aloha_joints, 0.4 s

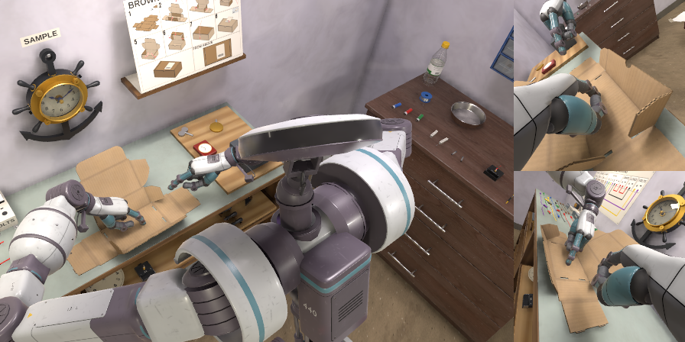R joints 59 61 -69 117 63 -23 -3, 585 -113 78, 19 28 -94, 53 78 34, 0, tips 45 95 117, 40 136 150, 7 50 80. L joints 67 48 -69 93 98 -60 -63, 625 157 11, -1 -2 -100, 7 100 -2, 0, tips 45 -96 117, 41 -138 149, 8 -50 80. Torso joints 516. Base. Camera -292 508 1367, 47 -49 -74, -63 -77 11
[1.177, 0.835, -1.208, 1.623, 1.707, -1.049, -1.107, 0.00, 0.045, -0.096, 0.117, 0.041, -0.138, 0.149, 0.008, -0.050, 0.080, 1.032, 1.062, -1.210, 2.043, 1.091, -0.405, -0.053, 0.00, 0.045, 0.095, 0.117, 0.040, 0.136, 0.150, 0.007, 0.050, 0.080, 0.516, 0.000, 0.000, 0.000]

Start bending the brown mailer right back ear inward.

[1.196, 0.824, -1.249, 1.633, 1.611, -1.047, -1.035, 0.00, 0.045, -0.096, 0.118, 0.036, -0.127, 0.152, 0.007, -0.050, 0.080, 1.151, 1.070, -1.294, 1.957, 1.670, -0.498, -0.683, 0.00, 0.045, 0.096, 0.117, 0.040, 0.136, 0.150, 0.007, 0.050, 0.081, 0.516, 0.000, 0.000, 0.000]
